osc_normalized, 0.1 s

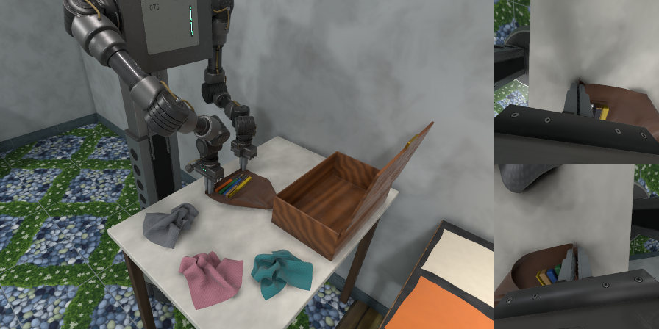R 335 -36 15, -1 -4 -100, -100 -5 1, 7. L 322 171 16, 0 0 -100, 100 5 0, 2. Base. Camera 1098 -664 822, -55 61 -57, 72 69 4

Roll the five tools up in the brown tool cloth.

[0.006, -0.001, 0.012, 0.000, 0.000, 0.000, 0.87, 0.006, -0.001, 0.012, 0.000, 0.000, 0.000, 1.00, 0.000, 0.000, 0.000]
